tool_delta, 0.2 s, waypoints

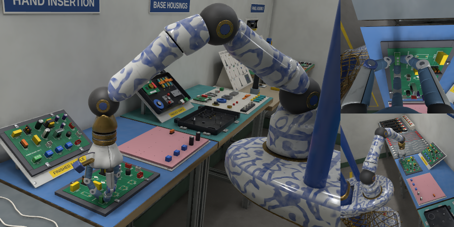R -145 490 790, 1 100 0, -48 0 88, 11, tips 0 -13 147, 12 7 147, -11 7 146. Base. Camera 510, 2 31 95, 100 -5 0

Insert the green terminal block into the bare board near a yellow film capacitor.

R500500501500500500489t500504498i495494497m502499499 B500500500
